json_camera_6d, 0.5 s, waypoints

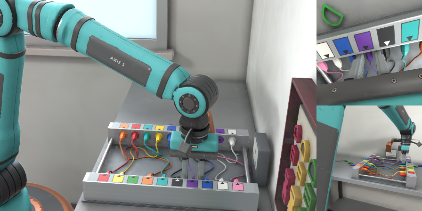R 85 182 1055, 0 91 42, -99 -5 10, 24. Camera 651, 0 -91 -41
{"arm": {"position": [0.085, 0.182, 1.055], "rotation": [-0.111, 0.420, -0.901, -0.994, -0.050, 0.099], "gripper": 0.024}}

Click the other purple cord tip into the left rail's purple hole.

{"arm": {"position": [0.085, 0.154, 1.055], "rotation": [-0.107, 0.413, -0.904, -0.994, -0.050, 0.095], "gripper": 0.027}}
